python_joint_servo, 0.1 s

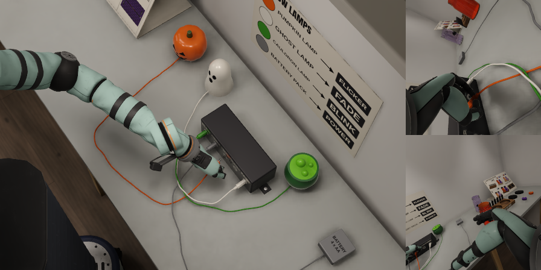R joints -20 35 15 130 85 -54 61, 361 -286 265, 32 85 -43, 93 -38 -4, 81, tips 13 -10 103, 18 89 104, 3 90 105. L joints 33 29 -45 79 33 -55 19, 542 159 53, 25 27 -93, -77 64 -2, 2, tips 15 -29 90, 15 -49 92, 6 -38 54. Torso joints 370. Base. Camera 465 -462 1641, 3 41 -91, 100 -9 -1
right.servo_j([-0.348, 0.612, 0.265, 2.261, 1.478, -0.943, 1.073])
right.gripper.move(0.081)
right.move_thumb(0.013, -0.010, 0.103)
right.move_index(0.018, 0.089, 0.104)
right.move_middle(0.003, 0.090, 0.105)
left.servo_j([0.573, 0.503, -0.780, 1.381, 0.572, -0.951, 0.326])
left.gripper.move(0.002)
left.move_thumb(0.015, -0.029, 0.090)
left.move_index(0.015, -0.049, 0.092)
left.move_middle(0.006, -0.038, 0.054)
torso.move(0.370)
base.move(0.000, 0.000, 0.000)

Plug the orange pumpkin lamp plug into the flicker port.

left.servo_j([0.626, 0.542, -0.855, 1.347, 0.705, -0.818, 0.133])
left.gripper.move(0.000)
left.move_thumb(0.015, -0.036, 0.087)
left.move_index(0.017, -0.041, 0.088)
left.move_middle(0.006, -0.038, 0.053)
